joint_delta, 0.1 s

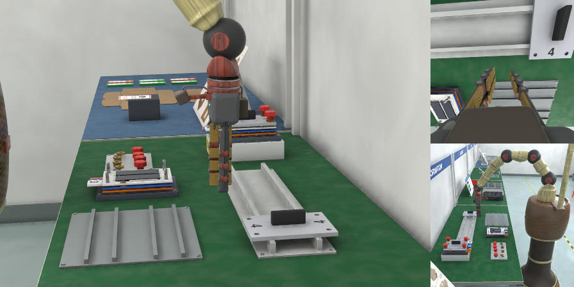R joints 18 40 42 62 2 39 -19, 646 -189 889, -3 3 -100, -1 -100 -3, 36. Torso joints 385. Base. Camera 469 -1563 1277, 12 97 -22, 99 -12 -2

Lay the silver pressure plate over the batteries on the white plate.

R523563457432487536488500 B500500500
